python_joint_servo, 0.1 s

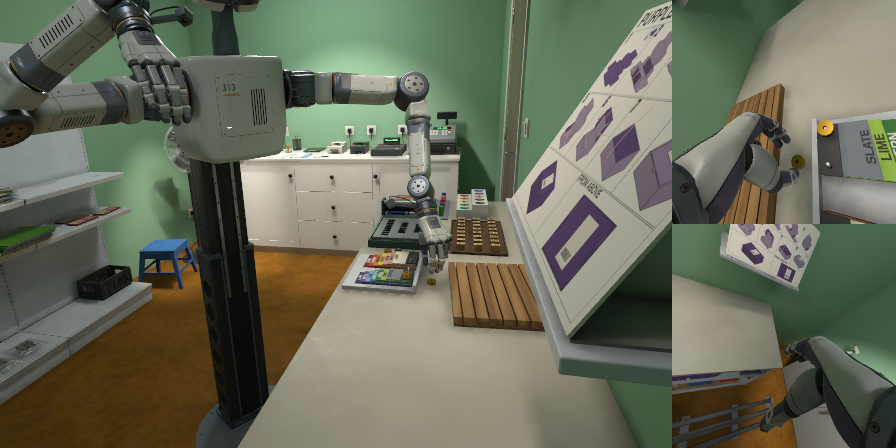R joints 73 72 -36 124 -101 99 -136, 456 -325 524, 0 0 -100, 100 0 0, 96, tips 15 -12 123, 21 106 124, 4 106 125, -13 107 122, -28 104 102. L joints 87 57 -146 95 -28 -11 122, 483 338 61, 0 0 -100, -90 44 0, 40, tips 15 -19 124, 24 -74 125, 6 -75 125, -10 -40 66, -21 -39 59. Torso joints 914. Base. Camera 1233 -605 559, -74 60 -29, 64 77 -5
right.servo_j([1.275, 1.260, -0.635, 2.163, -1.770, 1.725, -2.380])
right.gripper.move(0.096)
right.move_thumb(0.015, -0.012, 0.123)
right.move_index(0.021, 0.106, 0.124)
right.move_middle(0.004, 0.106, 0.125)
right.move_ring(-0.013, 0.107, 0.122)
right.move_little(-0.028, 0.104, 0.102)
left.servo_j([1.523, 0.989, -2.550, 1.658, -0.482, -0.200, 2.137])
left.gripper.move(0.040)
left.move_thumb(0.015, -0.019, 0.124)
left.move_index(0.024, -0.074, 0.125)
left.move_middle(0.006, -0.075, 0.125)
left.move_ring(-0.010, -0.040, 0.066)
left.move_little(-0.021, -0.039, 0.059)
torso.move(0.914)
base.move(0.000, 0.000, 0.000)

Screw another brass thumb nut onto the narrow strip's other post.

right.servo_j([1.272, 1.262, -0.635, 2.165, -1.771, 1.721, -2.379])
left.servo_j([1.439, 0.995, -2.475, 1.614, -0.458, -0.203, 2.097])
left.move_ring(-0.010, -0.041, 0.066)
left.move_little(-0.021, -0.039, 0.058)
torso.move(0.916)
